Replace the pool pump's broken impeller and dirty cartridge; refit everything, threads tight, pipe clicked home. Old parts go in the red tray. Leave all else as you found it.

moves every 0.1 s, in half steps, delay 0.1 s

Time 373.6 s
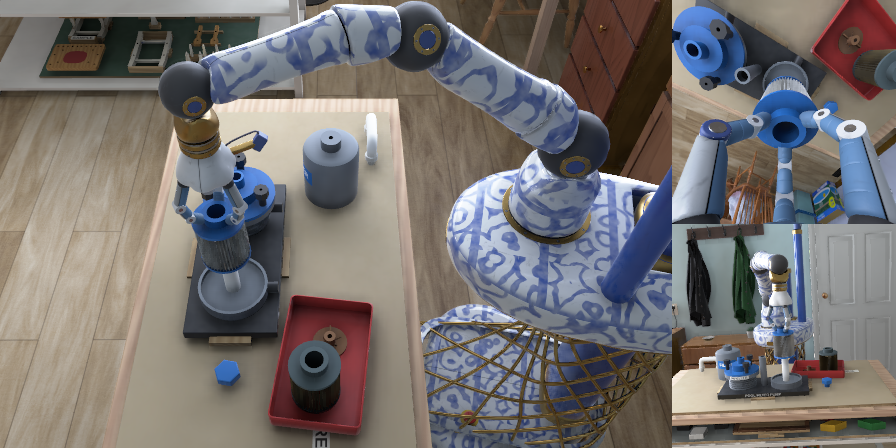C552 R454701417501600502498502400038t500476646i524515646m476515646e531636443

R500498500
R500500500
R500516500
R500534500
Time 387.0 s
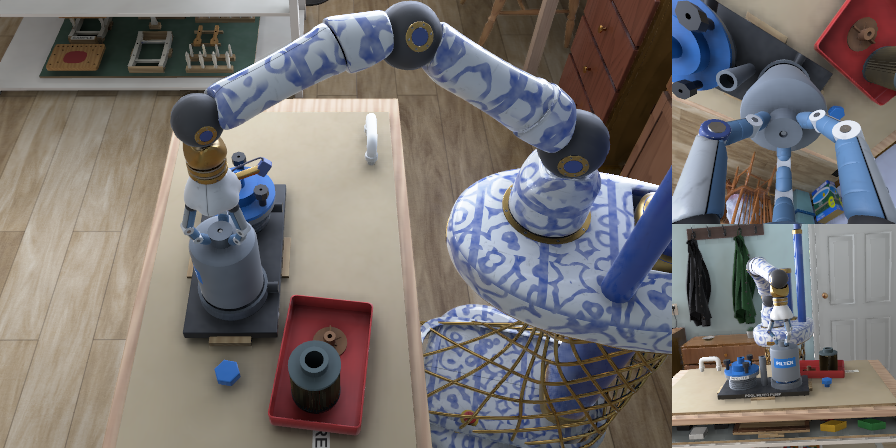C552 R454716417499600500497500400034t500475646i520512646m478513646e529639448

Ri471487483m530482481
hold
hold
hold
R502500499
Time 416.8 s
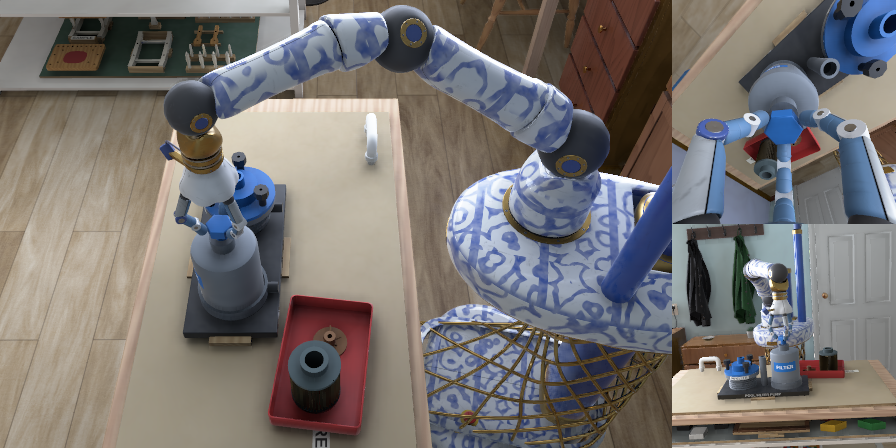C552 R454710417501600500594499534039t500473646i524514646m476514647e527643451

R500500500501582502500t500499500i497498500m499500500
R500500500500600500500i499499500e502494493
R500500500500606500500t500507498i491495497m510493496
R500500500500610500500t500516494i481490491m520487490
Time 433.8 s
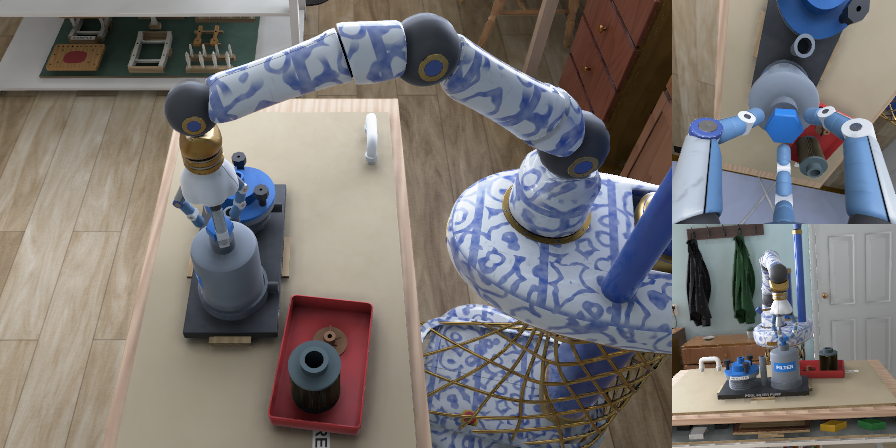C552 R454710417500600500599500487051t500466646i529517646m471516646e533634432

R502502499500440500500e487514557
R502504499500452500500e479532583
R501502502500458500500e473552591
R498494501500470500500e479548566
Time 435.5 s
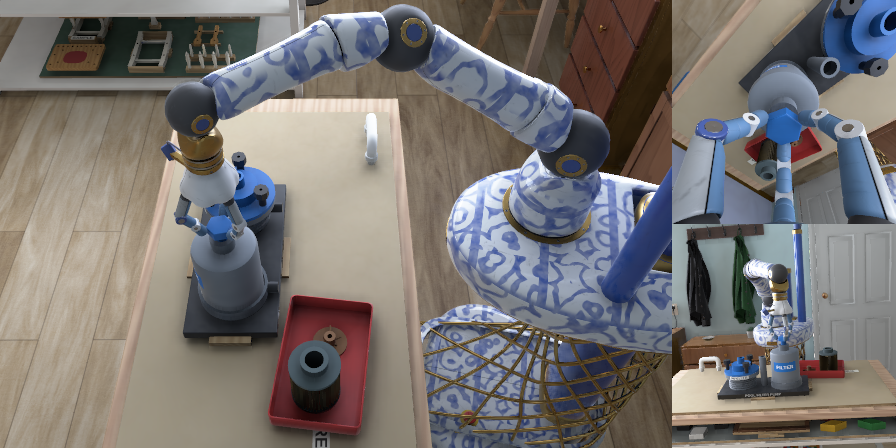C552 R454710417500600500594500533039t500472646i523513647m476514646e527643452

R500500500500548500500t500532481i461478469m538478470
R500498500500554500500t500526487i468481478m532482478
R500498500500558500500t500521490i474483483m528485483e501496497
R502498499500556500500t500522489i472481481m531484481
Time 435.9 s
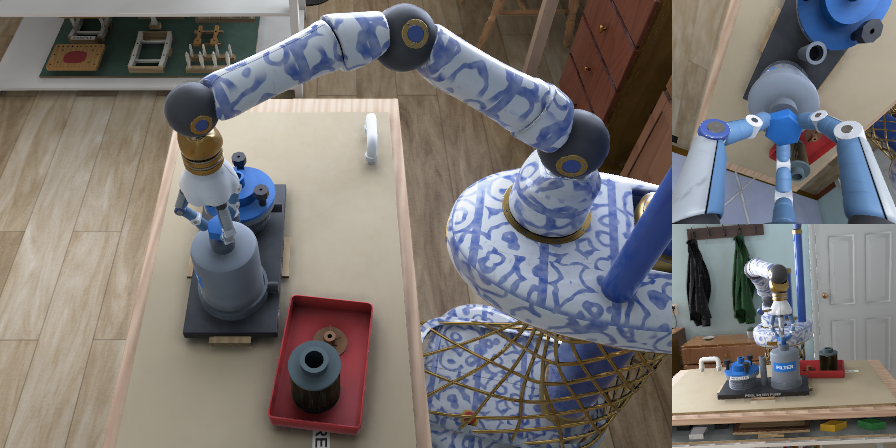C552 R454710417500600500600500496034t500475645i521514646m477512645e528642450

R500498500500556500500t500526487i468479477m534482477
R500498500500556500500t500529484i465478473m537480473
R500498500500556500500t500530483i463477471m538479471
R500498500500556500500
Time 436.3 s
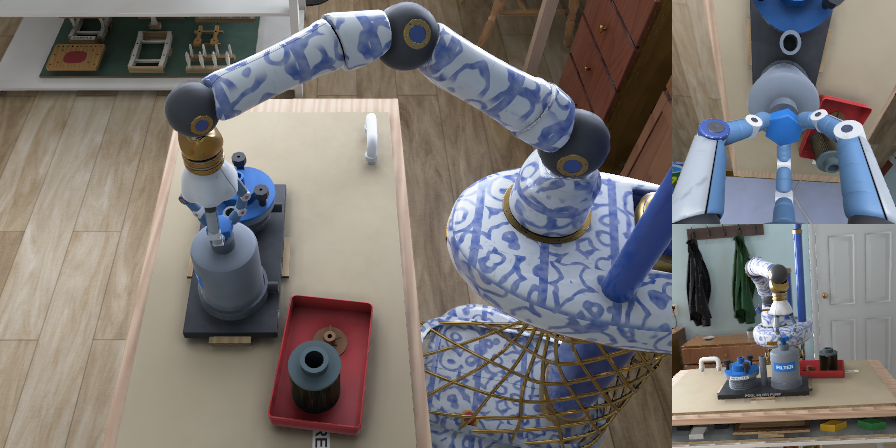C552 R454711417500600500586500450034t500475645i521513646m478513645e529640449

R500496500500556500500
R500496500500556500500
R500498500500556500500
R500498500500556500500
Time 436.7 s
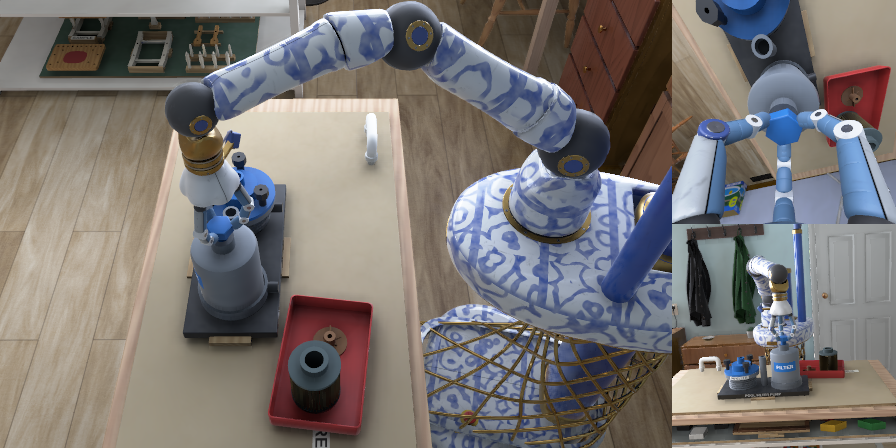C552 R454711417500600500562500422034t500475645i521513646m478513645e529639448

R500496500500558500500
R500496500500556500500
R500498500500556500500
R500498500500558500500i461479470m535477472
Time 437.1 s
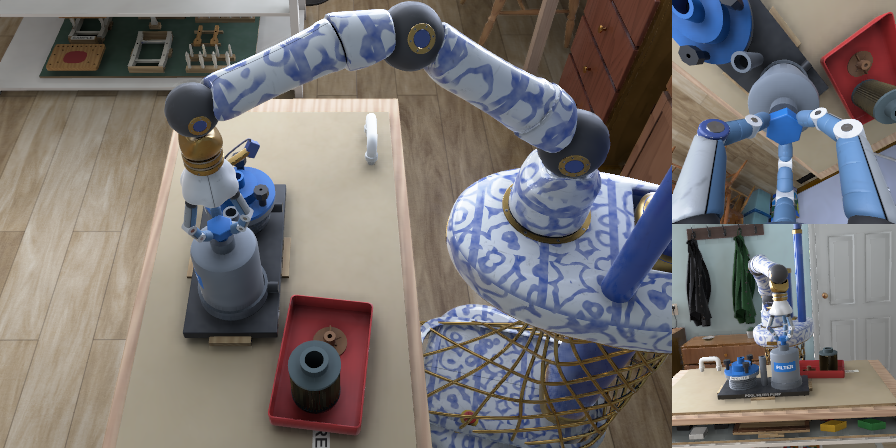C552 R454711416500600500524500403034t500475645i523511646m480514645e530638446

R503498501500558500500e503498497
R503498501500548500500i459481470m533475473
R503496501500534500500
R504496501500524500500i457483470m531473473
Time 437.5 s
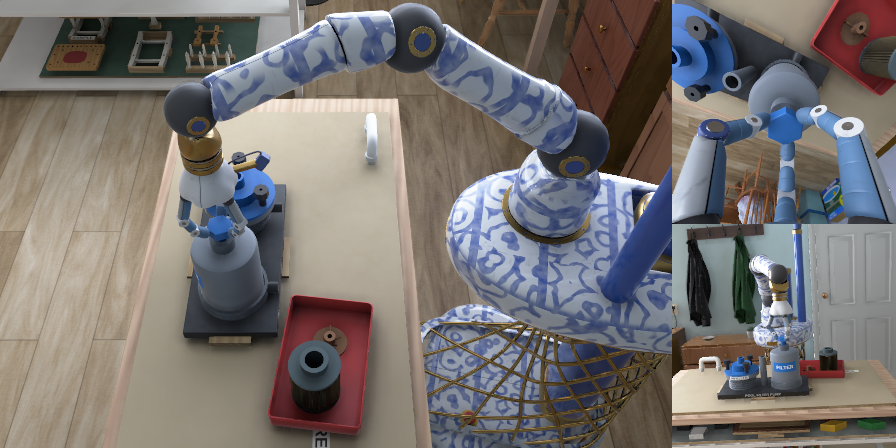C552 R454711417500600500487500401035t500475645i526509646m482516645e530638444

R502498499500494500500
Ri456485470m530471473
hold
hold
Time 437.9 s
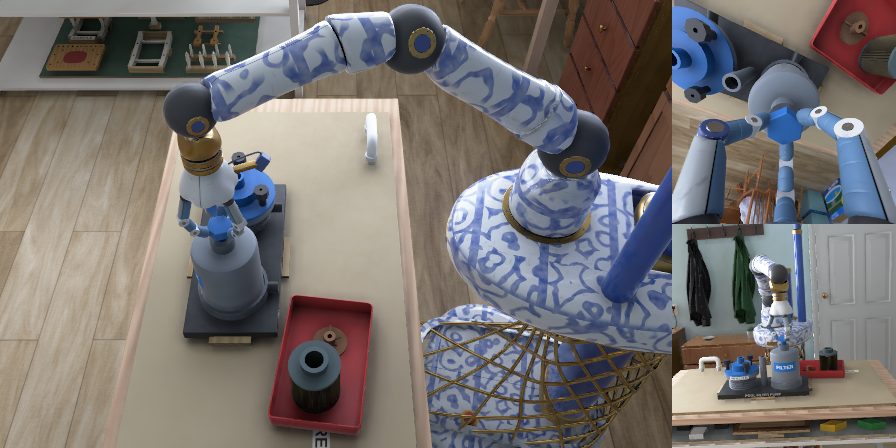C552 R454711417501600500488500401035t500475645i524511646m481515645e530638444

hold
Rt500521491i470486483m524483485
R501498502500504500500t500505498i492497497m506495497
Rt500499500i501500500m499500500
Rt500499500i501501500m499500500
R502500499t500498500m499500500
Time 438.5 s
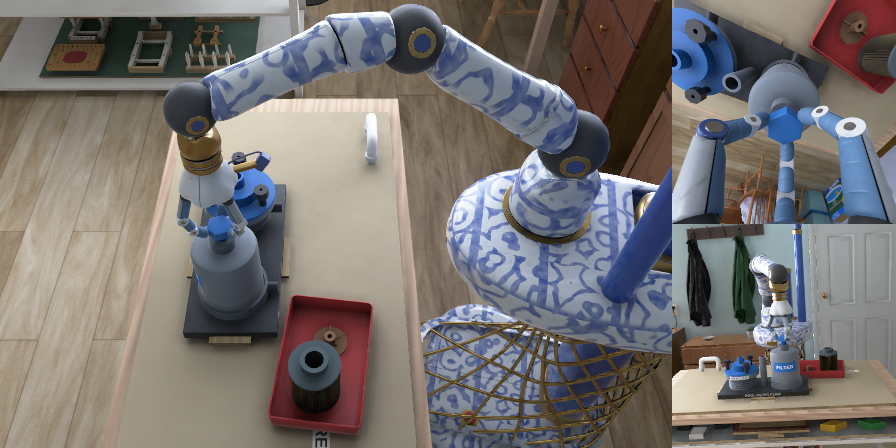C552 R454710417501600500487500401039t500473645i527511646m479517646e530638444

R502496499t500498500i501501500m498500500
R502480499t500494500i504504500m493502500
R503462501t500493500i504505500m491501500
R509454514501512502500t500496501i502504500m493501500
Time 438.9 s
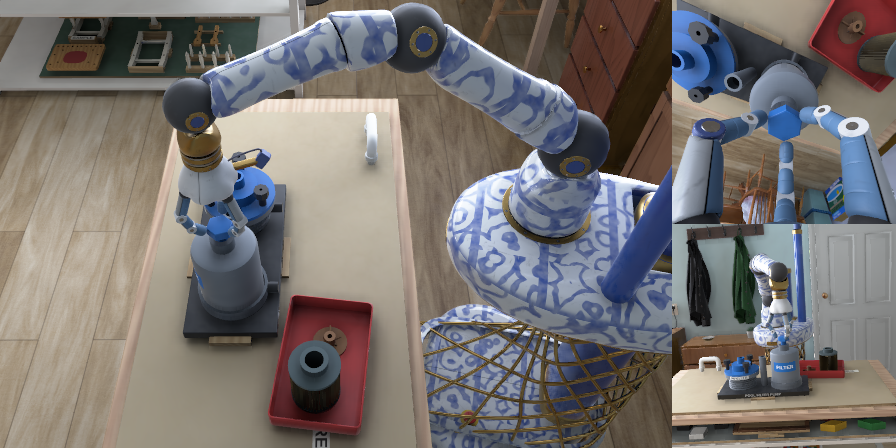C552 R454708417501600500486500401046t500469646i529514646m475518646e530637444

R518456528501528502500m497500501
R532474546500546500500t500500501i500501500
R541494562499560498500
R548508577497574499500m500499500
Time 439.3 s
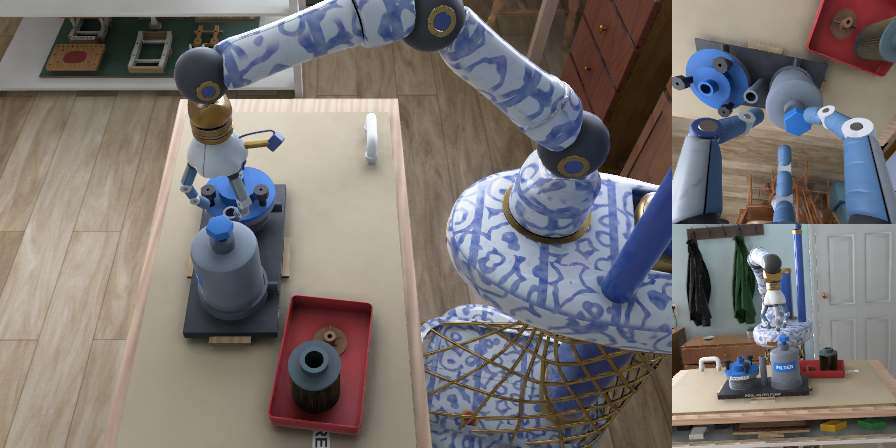C552 R459700424500600500461500408053t500466647i530517646m470518647e536630447

R552514582498582501500
R554522581500584500500
R552528582499586498500
R552530582499584498500
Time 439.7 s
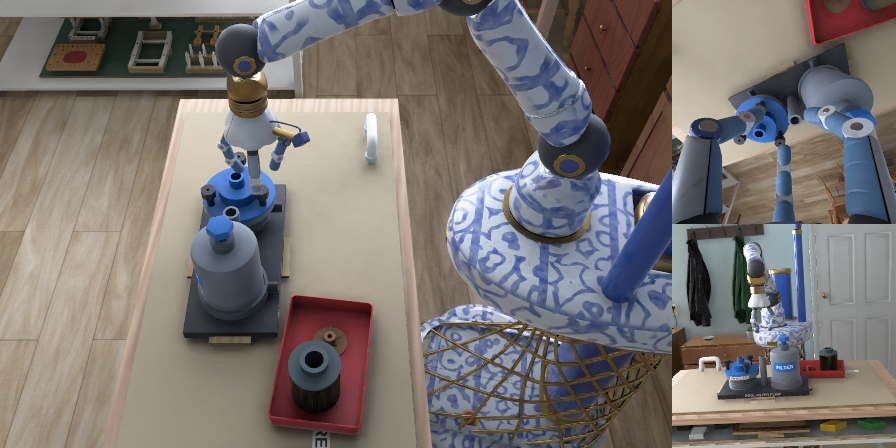C552 R472705445499600500410499456053t500466647i530517646m470517647e550618454

R551530580499582498500
R551530580500584500500
R551530580500584500500
R552532582499584498500
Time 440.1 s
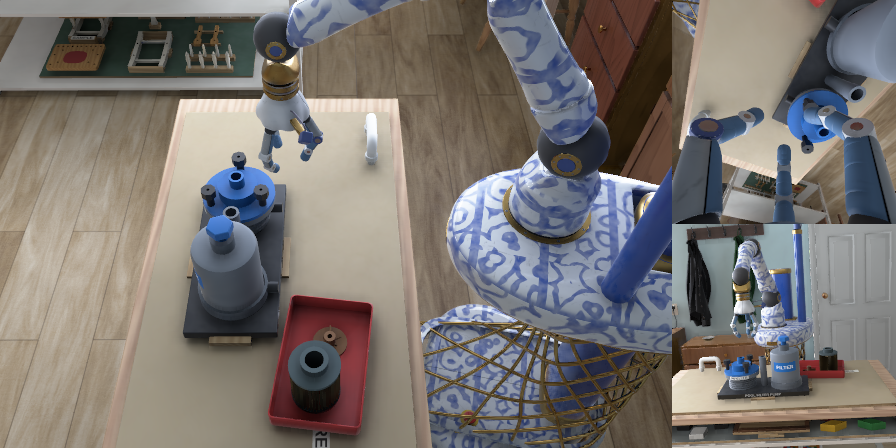C552 R483712463499600500402499519053t500466647i530517646m470517647e557614456

R551532580499584498500
R551532580500582500500
R551532580500582500500
R552532582500584500500
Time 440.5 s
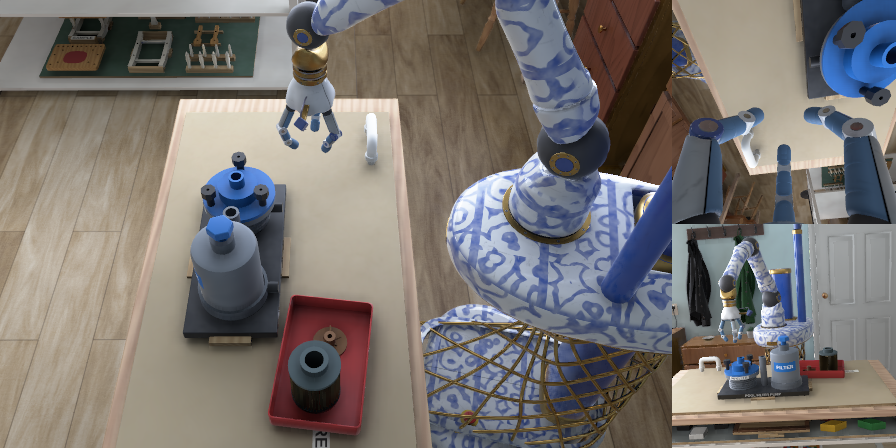C552 R494720481499600499433500574053t500466647i530517646m470517647e560613459

R551532580500584500500e507504523
R551530580500584500500
R551530580499584498500
R549532581499582498500
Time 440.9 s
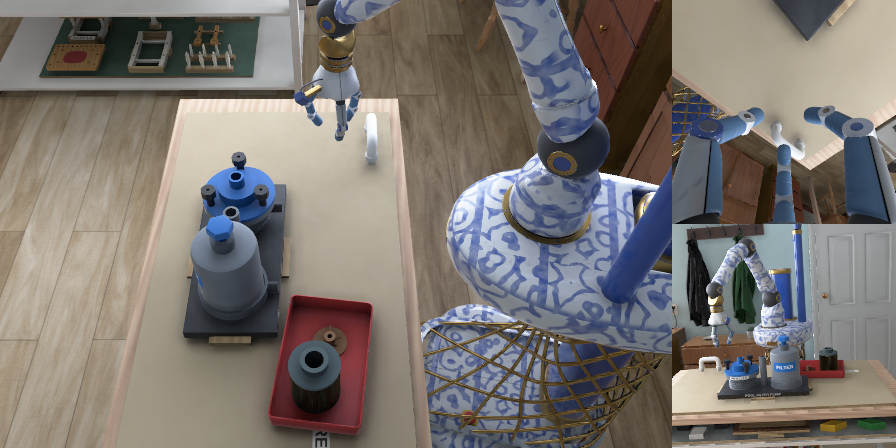C552 R504726497499600499484501599053t500466647i530517646m470517647e561614463

R551532580500582500500
R551532580502584499500
R553532579502584499500
R548530577500580500500
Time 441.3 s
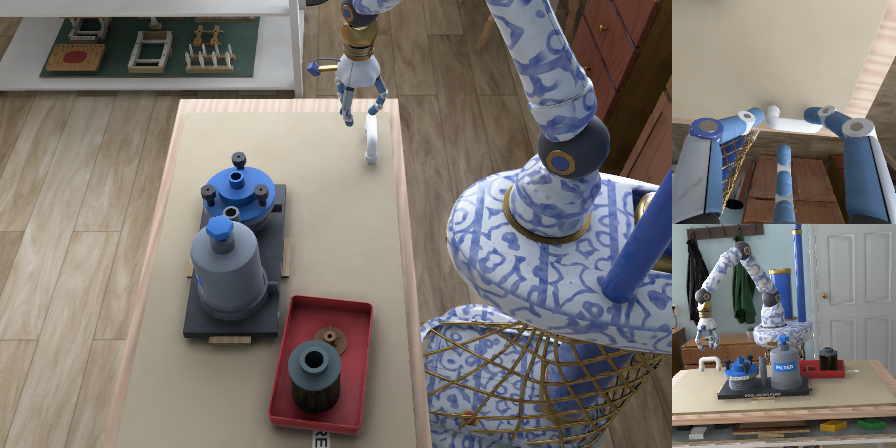C552 R515733515500600499547501588053t500466647i530517646m470517647e559617469

R544528572500574500500
R534524554502558499500
R523520532502540499500
R511510515500520500500
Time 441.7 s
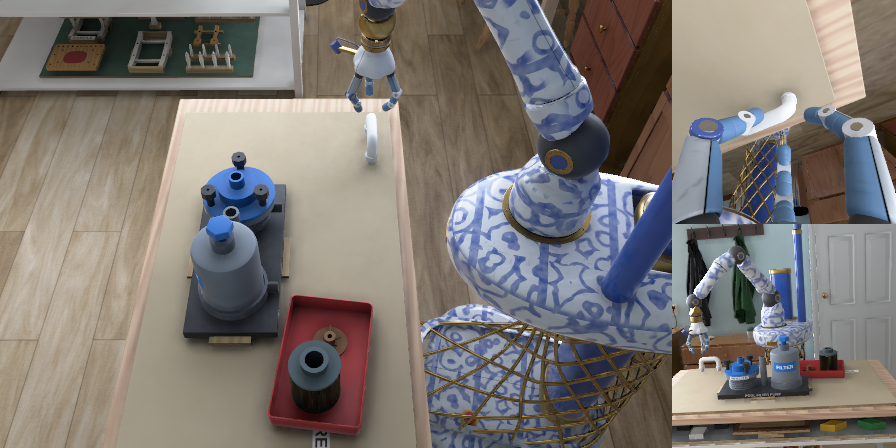C552 R524740529500600500586500552053t500466647i530517646m470517647e556623476

R504502505500506500500
hold
hold
R496518501500500500500
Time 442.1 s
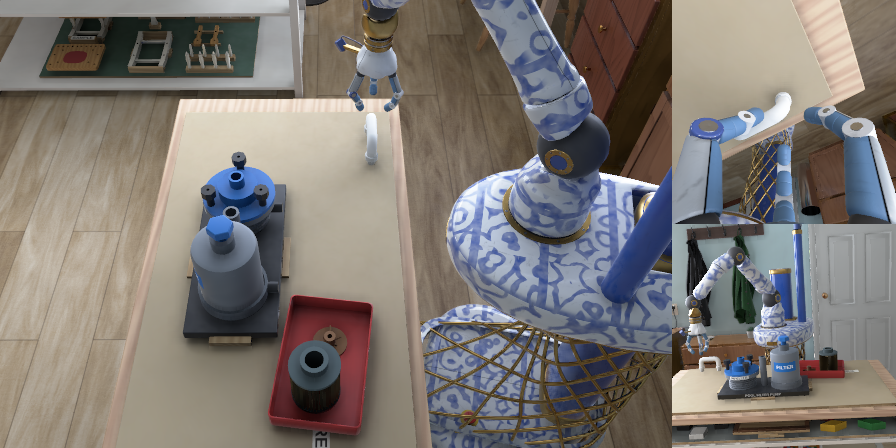C552 R525740530500600500587500549053t500466647i530517646m470517647e556623477

R495540504500502500500
R497556503
R498560501
R499552498
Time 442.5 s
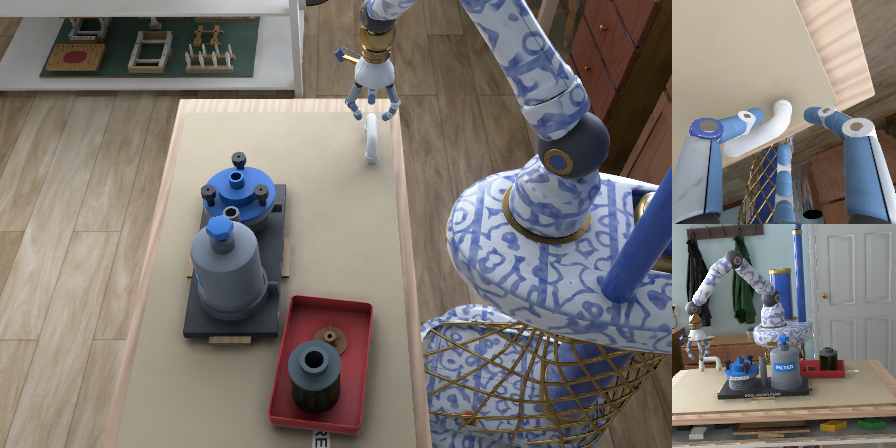C552 R524751530500600499588500548053t500466647i530517646m470517647e552629481

R499538498
R500520500
R501506502
hold
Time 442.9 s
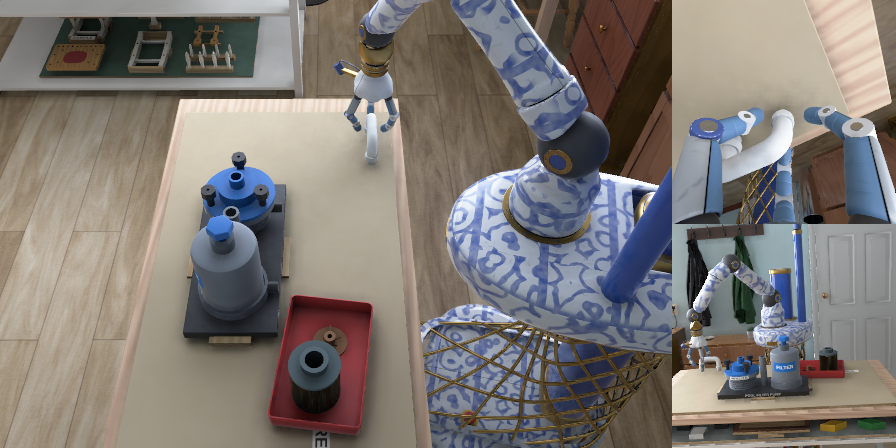C552 R524756530500600500588500548053t500466647i530517646m470517647e550632483

hold
R498498501502502499500t500503500i498499500m503498500
Rt500505500i496498500m504497500
Rt500505500i496498500m504497500
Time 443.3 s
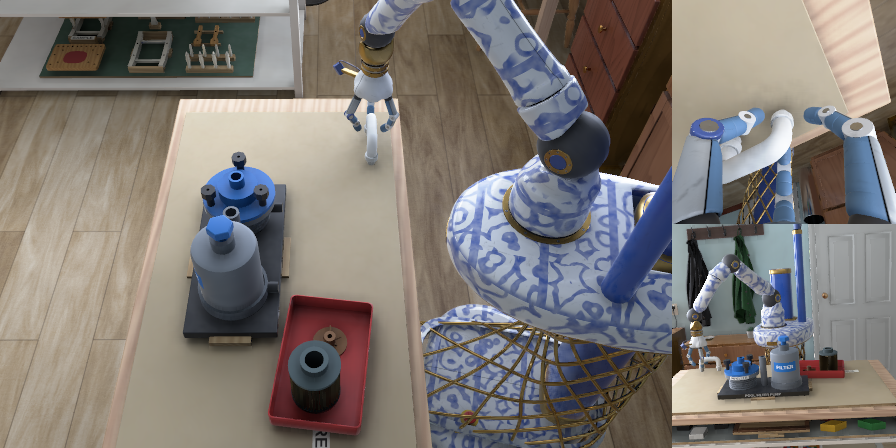C552 R524756530500600500588500548049t500468647i529516646m472516647e550632482

Rt500505500i496498500m505497500
Rt500505500i496498500m505498500
Rt500505500i496498500m505498500
Rt500505500i496498500m505498500
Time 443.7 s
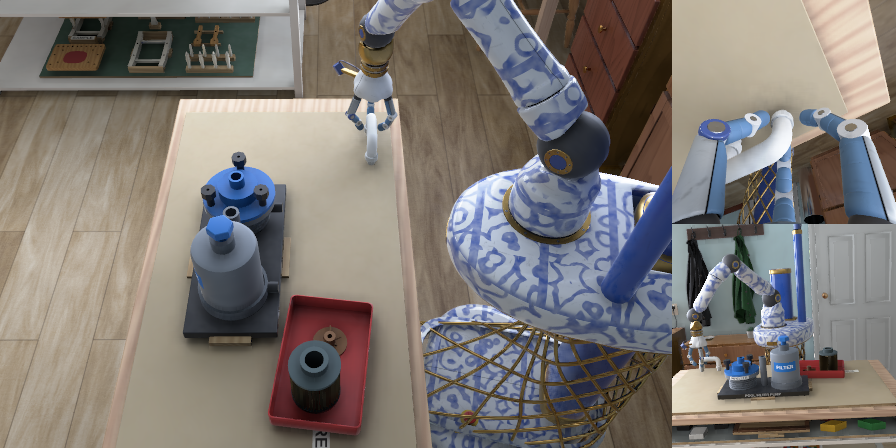C552 R524756530500600500588500548037t500474647i524514646m478513647e550632482

Rt500505500i496498500m504497500
Rt500505500i496498500m504497500
Rt500505500i496498500m504497500
Rt500505500i496498500m505497500
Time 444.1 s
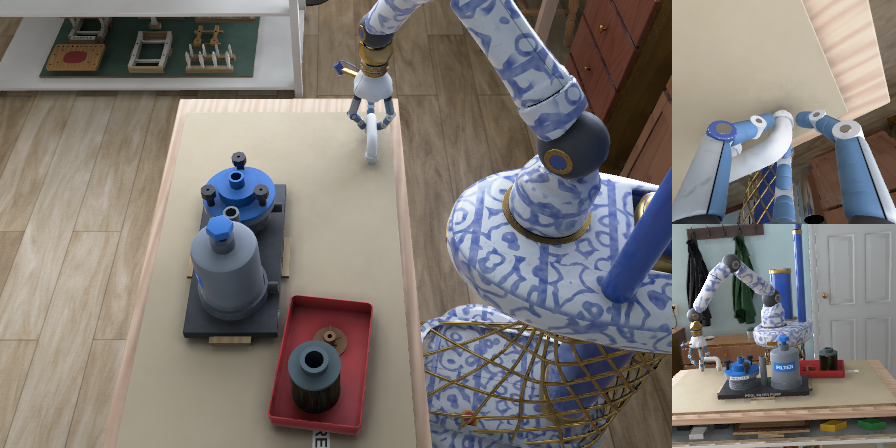C552 R524756530500600500588500548027t500480647i520512646m482510647e550632482

Rt500501500i496498500m502499500
Ri496498500m500500499
Ri496498500
Ri496498500
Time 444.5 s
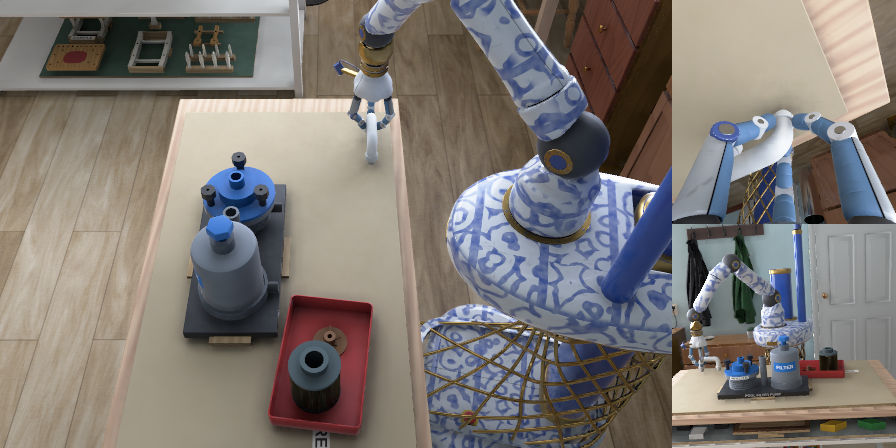C552 R524756530500600500588500548022t500481647i515509647m483510647e550632482

R499496498i496497500
R499480498i496497500
R498460494t500509496i491495495m510494495
R484450482t500516492i484491489m518489490e513470477
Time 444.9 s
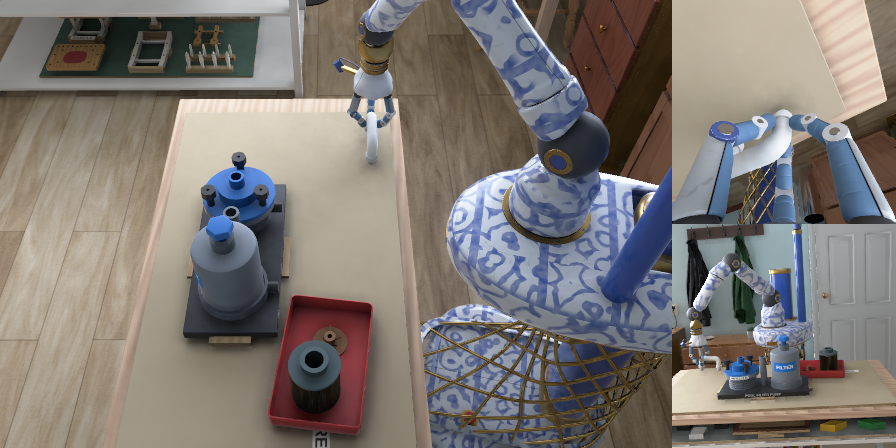C552 R524752530500600501588500548020t500481647i512507647m482510646e551630480

R467448469t500520489i480488485m524486485e507470468
R452446455t500521489i478487485m525485484e498474456
R442448445498498501500t500521489i478487485m526485483e493478452
R438446440e492480450
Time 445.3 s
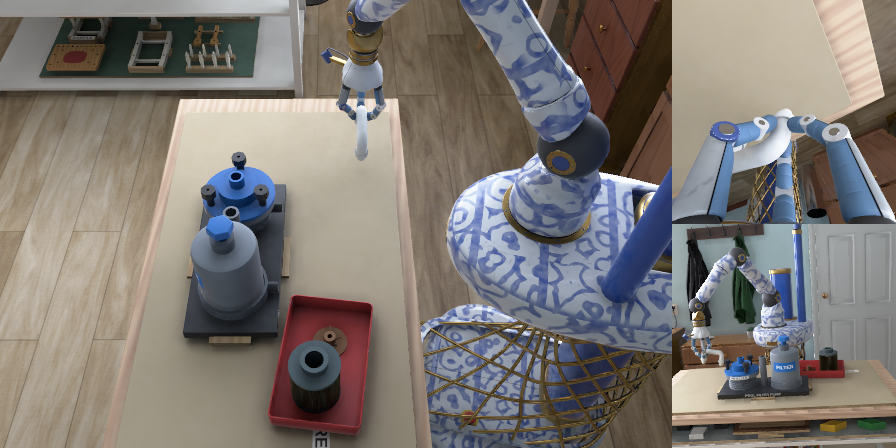C552 R516742522500600501588500548017t500483646i511506645m484510646e552625474

R439446442m525484483e493482454
R439448442e495486458
R436448441e496488461
R436448441
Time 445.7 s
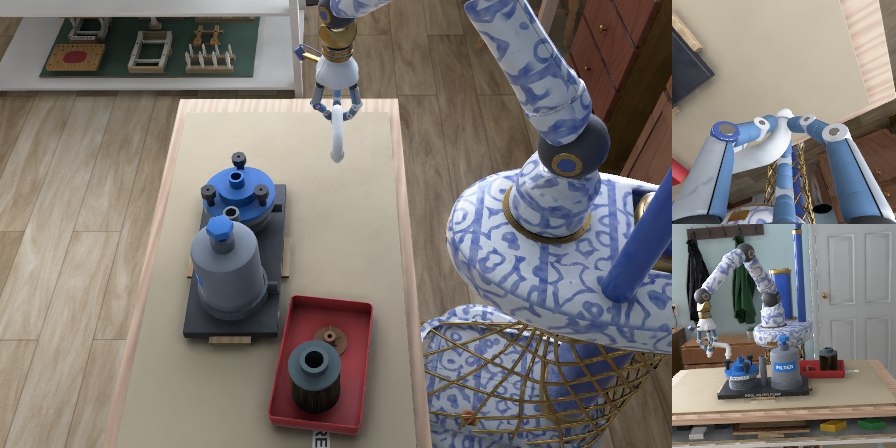C552 R502730509500600500588500548016t500483646i511506645m484510646e551620463

R436446441
R436448439
R436450439
R433462438
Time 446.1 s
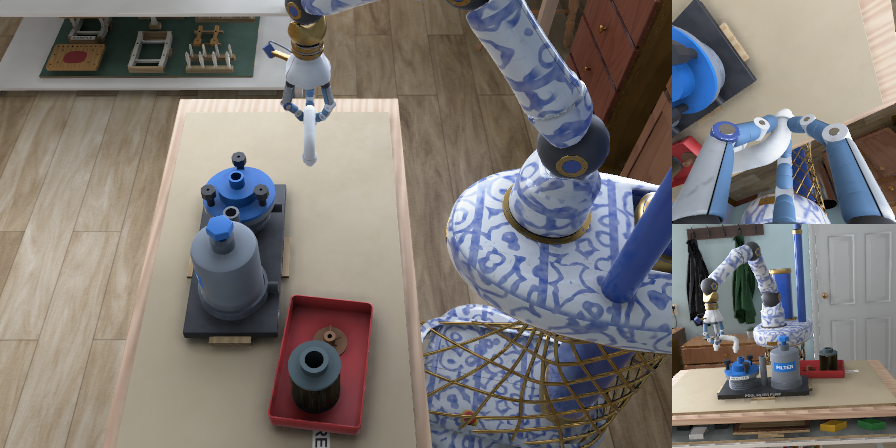C552 R486717494500600501588500548016t500483646i511506645m484510646e549619454

R430474434
R428486433
R425496432
R428502433500498500500i478488485m525483483
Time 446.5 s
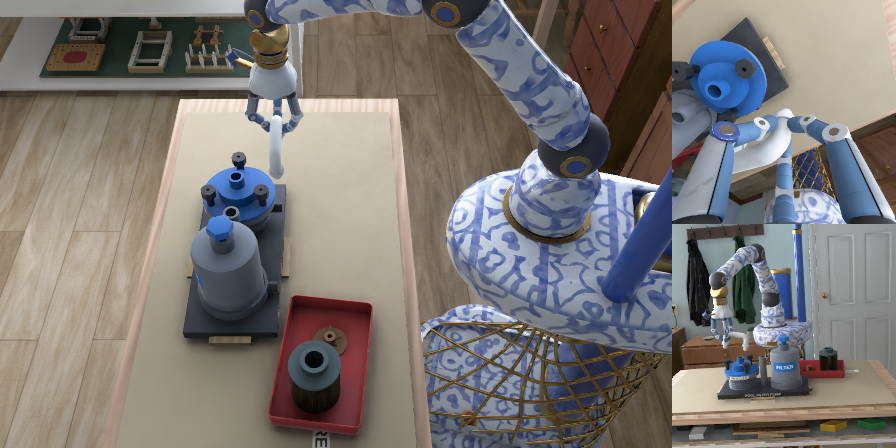C552 R470714479500600501588500548016t500483646i511506645m484510646e542624448

R430502434
R442504445
R452506457
R464510468
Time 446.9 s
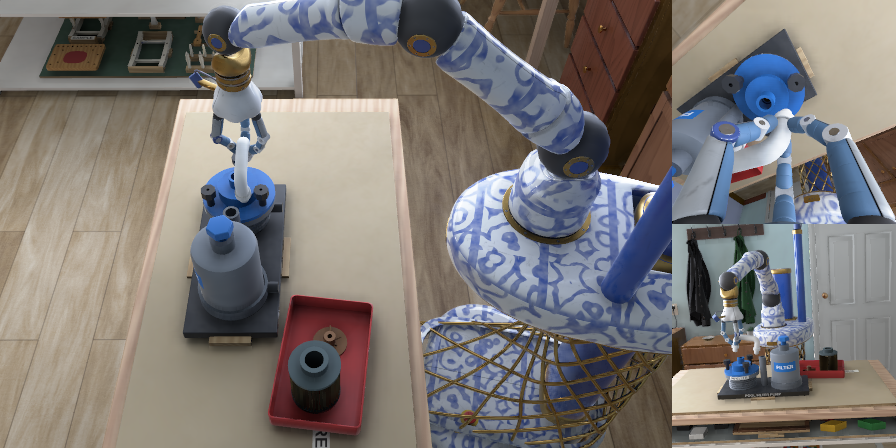C552 R458714467500600501587499549016t500483646i511507645m483510646e535631444

R475514476
R488508489
R497502497
Rt499520489i479488485m525482482
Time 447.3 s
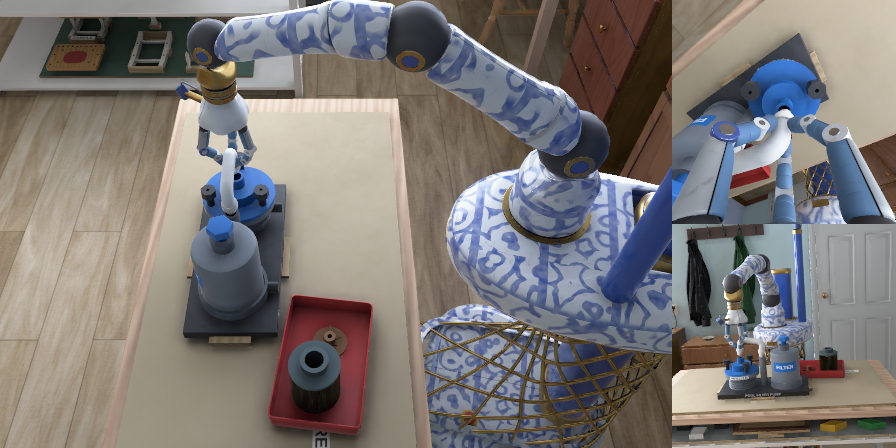C552 R454717463500600501587499549016t500483646i511507645m484510646e531636443

hold
R501502502496500501500
R500506506485500501500
R501512508475500500500t499518491i482490488m522484485
R500512506481500500500t499515493i485492491m519485488
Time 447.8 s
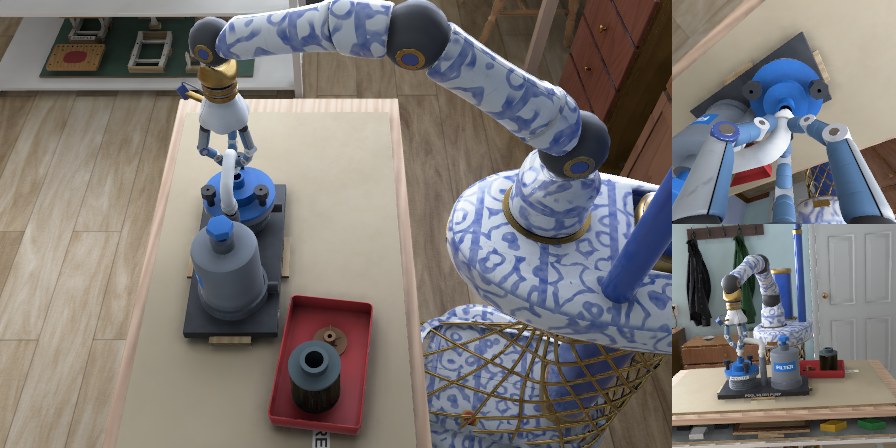C552 R454717463500600496587502549016t500483646i511507645m483510646e531636445

R501510502t499515493
R502512499t499515493i486493492m518486489
R500518500t499515493
R498514501t499515492
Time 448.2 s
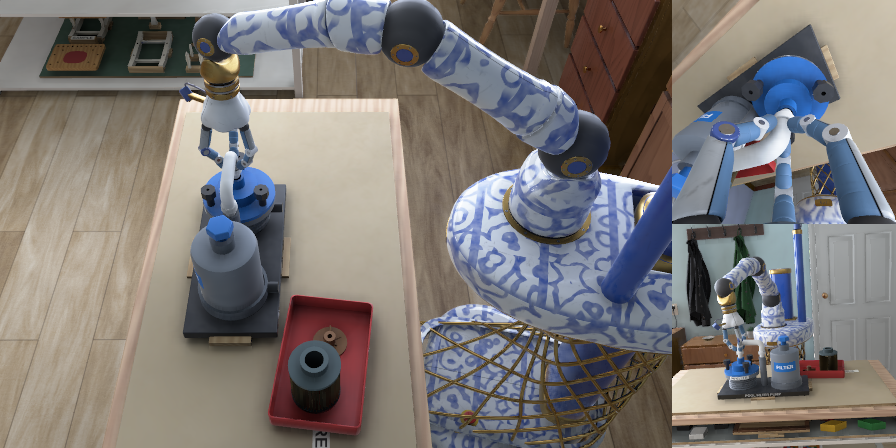C552 R454720463500599488587506548017t500482646i511507645m483509646e530638449

R500504500
hold
hold
R500504500
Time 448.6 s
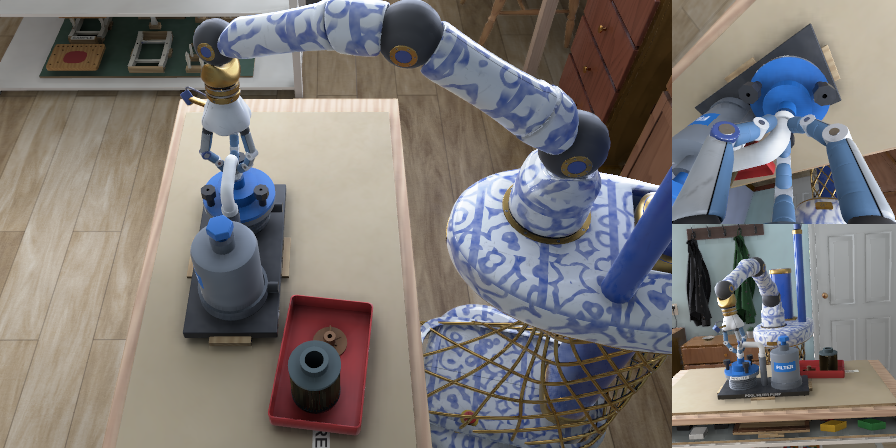C552 R454722464500599488587506548017t500482646i511507645m483509646e530639449

R500508500t499515493i487493493m519486488
R500510500
R500510500
hold
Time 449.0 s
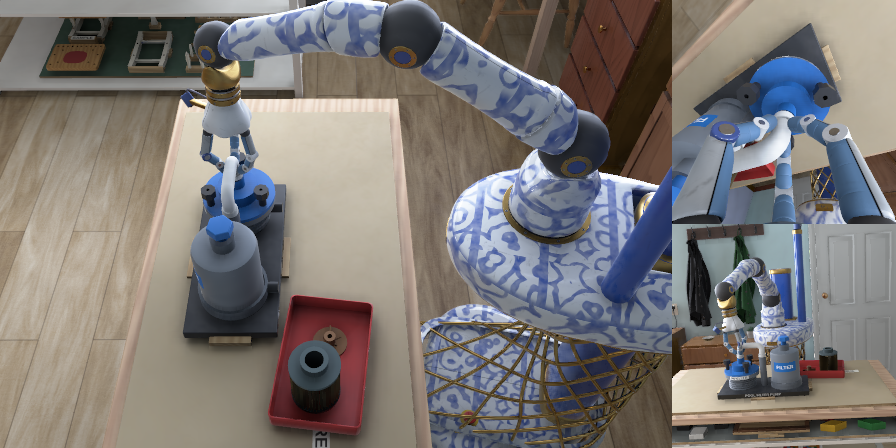C552 R454723464500599488587506548017t500483646i511507646m483509646e529639449

Rt499516492i486492491m520485487
Rt499518491i483490489m522484485
Rt499520489i481489487m525483482
Rt499516492i485491490m520486487
R498502501500502500500t500505498i495497498m507495497
R498500501t500499500i501500500m499500500
Rt500498500i501501500m499500500
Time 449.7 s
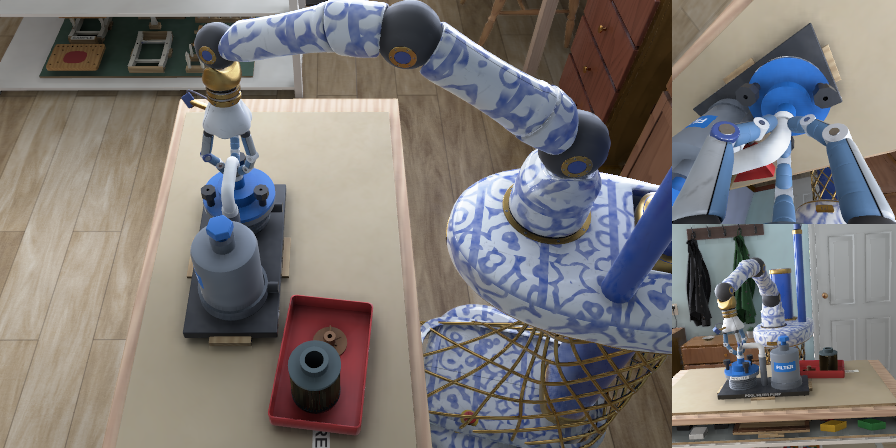C552 R454724464500599487588506548017t500483646i511507645m483510646e529639449

Rt500498500i502501500m499500500
Rt500498500i502501500m499500500
R499498498t500495500i507504500m495502500
R499486498504500499500t500493500i510506500m492504500
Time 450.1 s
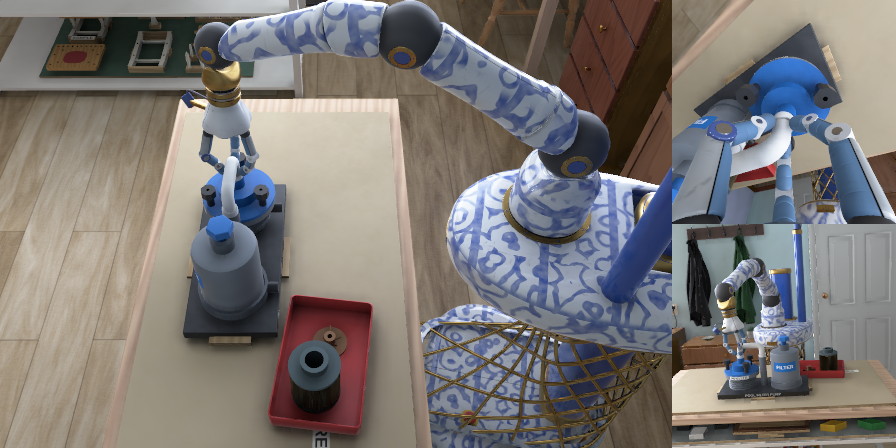C552 R454724464500599487588506548023t500480646i514508646m481511646e529639449

R502472499508500499500t500494500i509505501m493504500
R502456499511500501500t500496500i506503501m497502500
R502448499513500500500m501500500
R501454497513500500500i502501500
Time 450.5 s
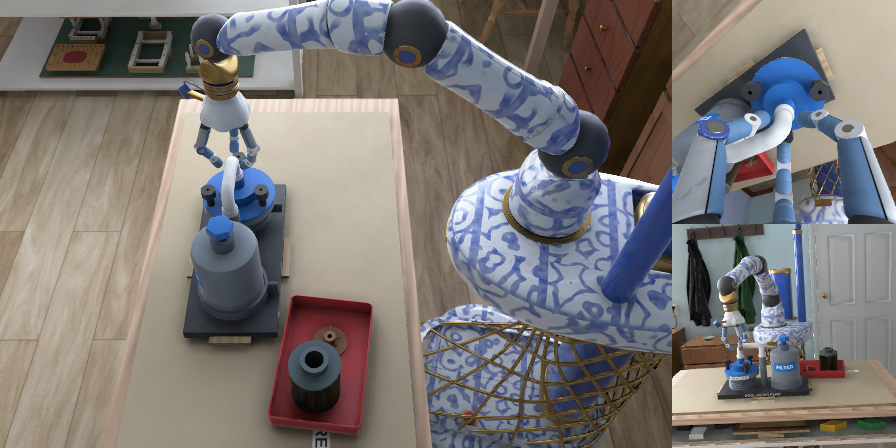C552 R454716464500600494588503548040t500473646i523514646m474515646e531637446

R500468500510500499500
R500482500506500498500i501500500
R500496500
hold
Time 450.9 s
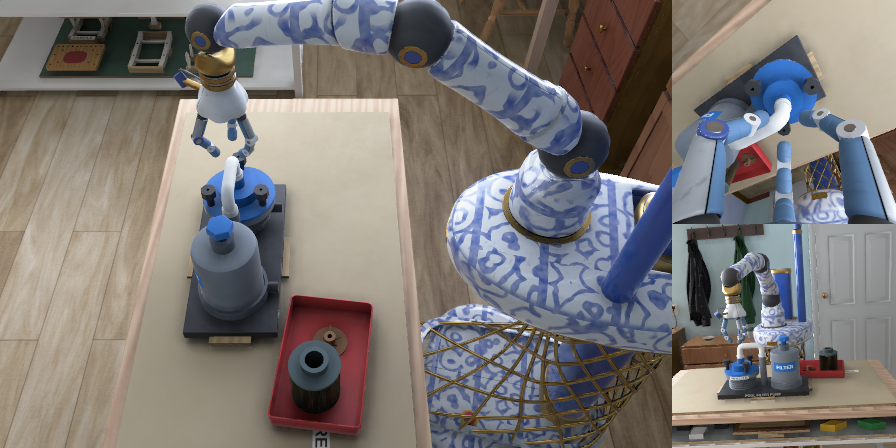C552 R454711464500600500588500548040t500472646i524514646m476514646e532635443

hold
R501500496t500502500i498499500m502499500
R500498487t500504500i496498500m504498500
R500496479t500504500
R500496473t500504500i496498500m504498500
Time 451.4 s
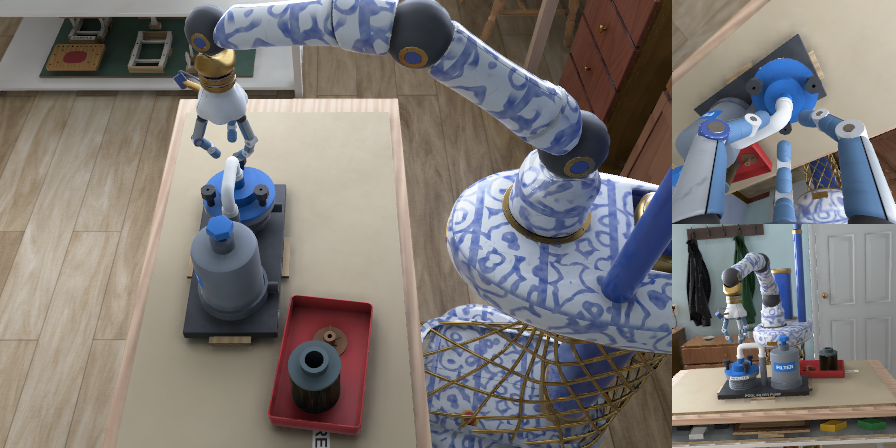C552 R454711462500600500588500548036t500474646i523513646m477513646e532634443

R501496470t500504500i496498500m504498500
R501494470t500504500i496498500m504498500
R500494473t500504500i496498500m504498500
R500496475t500504500i496497500m504498500
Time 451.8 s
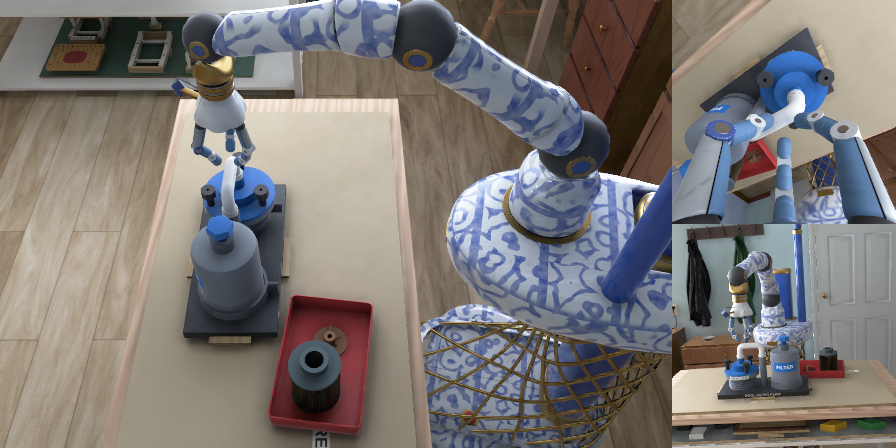C552 R454710456500600500588500548026t500479646i518511646m482511646e533633440

R501498483t500504500i496497500m504498500
R501498489t500504500i496497500m504498500
R500502494t500504500i496498500m504497500
R499508498t500504500i496498500m504497500
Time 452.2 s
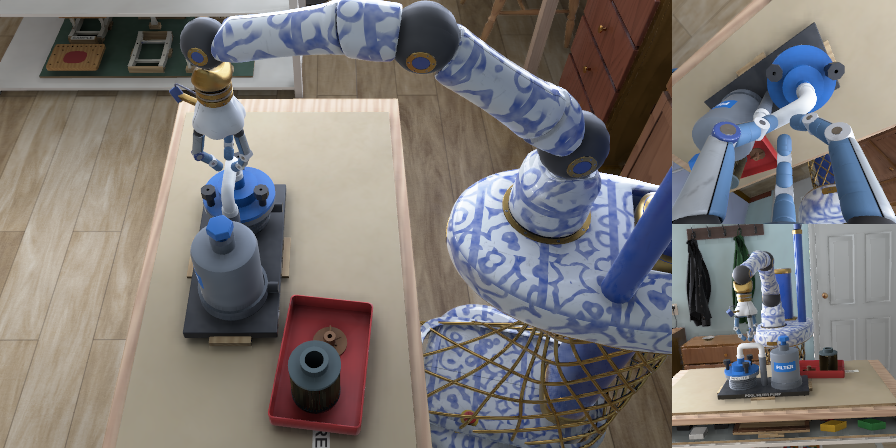C552 R454709452500600500588500548015t500485646i513507647m486508646e533633438

R500512500t500504500i496498500m504497500
R501514502t500504500i496498500m504498500
R500514500t500504500i495497500m504498500
R500514500t500504500i495497500m504498500
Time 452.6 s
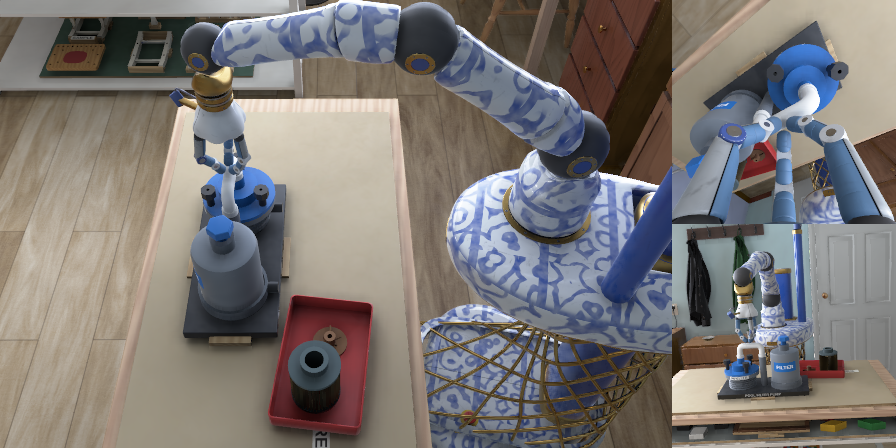C552 R454712452500600500588500548005t500489646i509505647m491505647e533633438

R499520498t500504500m504497500
R499526496t500504500i496498500m504497500
R499530496t500502499i497499499m504498498
R497534497t500504498i494498498m506497497
